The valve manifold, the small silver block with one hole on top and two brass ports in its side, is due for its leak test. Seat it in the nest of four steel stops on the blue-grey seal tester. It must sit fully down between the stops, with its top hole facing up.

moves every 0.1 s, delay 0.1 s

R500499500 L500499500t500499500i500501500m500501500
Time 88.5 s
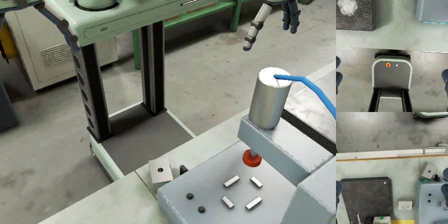C543 R439578371500600499582501558126t500425646i512574647m488574647e439528394 L559598423500600500418500442126t500575645i512426647m488426647e551545445

L497502499500505500500t500488500i500512500m500512500
L492505497500513499500i500512500m500512500
R501499501 L485511494501525497500t500489500i500511500m500511500
L477517490501537496500t500493499i500511499m500511499
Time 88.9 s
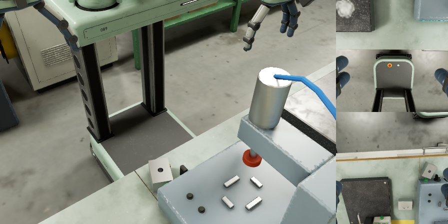C543 R439578371500600499582501558126t500425646i512574647m488574647e439528394 L558600422501600500414501449110t500564646i512437647m488437647e550545445

L472522487502547495500t500494500i500511500m500511500
L468524486502552494500t500494500i500511500m500511500
L467525485502554494500t500494500i500512500m500512500
L466525484501555494500t500493500i500511500m500511500
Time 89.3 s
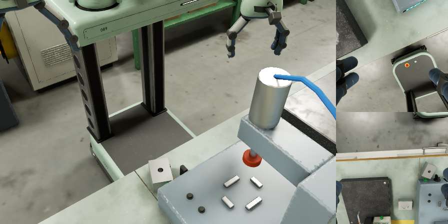C543 R439578371500600499582501558126t500425646i512574647m488574647e439528394 L549606418507600500400507497090t500557646i512449647m488449647e541551441

L466525484502555494500t500492500i500505500m500505500
L465525484502556493500t500491500i500504500m500504500
L465525483502555492500t500491500
L465525482501555492500t500499500i500505500m500505500
